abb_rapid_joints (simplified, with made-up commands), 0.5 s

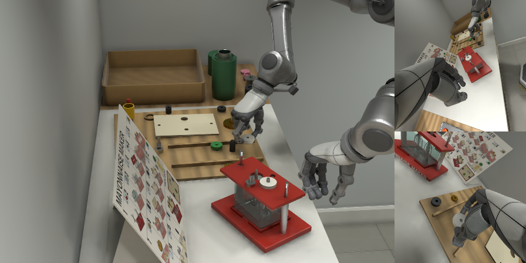R joints 21 94 -74 131 -3 -37 96, 438 -403 54, 2 0 -100, 100 7 2, 21, tips 15 24 122, 17 74 123, 7 48 69, -11 45 61. L joints 61 45 -39 98 94 -80 -29, 653 115 249, 0 1 -100, -6 100 1, 14, tips 16 -35 134, 25 -66 135, 6 -66 135, -11 -66 131. Torso joints 812. Base. Camera 1401 764 925, -49 -72 -49, -83 56 0
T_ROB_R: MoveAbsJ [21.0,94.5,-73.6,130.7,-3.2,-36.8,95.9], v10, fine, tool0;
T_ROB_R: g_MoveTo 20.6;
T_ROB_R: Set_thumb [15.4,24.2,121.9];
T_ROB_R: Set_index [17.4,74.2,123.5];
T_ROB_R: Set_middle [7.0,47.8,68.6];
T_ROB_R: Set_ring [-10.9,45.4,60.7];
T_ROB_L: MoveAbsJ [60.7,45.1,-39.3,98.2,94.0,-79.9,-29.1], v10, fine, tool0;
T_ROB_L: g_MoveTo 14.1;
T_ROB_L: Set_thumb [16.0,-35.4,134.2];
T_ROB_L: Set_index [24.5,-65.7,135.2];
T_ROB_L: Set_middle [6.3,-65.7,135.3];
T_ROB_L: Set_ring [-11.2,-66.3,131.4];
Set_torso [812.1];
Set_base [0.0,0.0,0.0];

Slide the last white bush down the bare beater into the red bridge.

T_ROB_R: MoveAbsJ [40.7,85.1,-73.2,134.6,21.9,-54.1,82.8], v300, fine, tool0;
T_ROB_R: g_MoveTo 6.1;
T_ROB_R: Set_thumb [15.4,38.2,118.8];
T_ROB_R: Set_index [19.5,60.4,118.9];
T_ROB_R: Set_middle [7.0,47.9,67.8];
T_ROB_R: Set_ring [-10.9,46.2,59.9];
T_ROB_L: MoveAbsJ [60.7,45.1,-39.3,98.3,94.0,-79.9,-29.1], v10, fine, tool0;
T_ROB_L: g_MoveTo 14.2;
T_ROB_L: Set_thumb [15.8,-35.8,134.3];
T_ROB_L: Set_index [24.7,-65.8,135.0];
T_ROB_L: Set_middle [6.3,-65.5,135.4];
T_ROB_L: Set_ring [-11.3,-66.2,131.4];
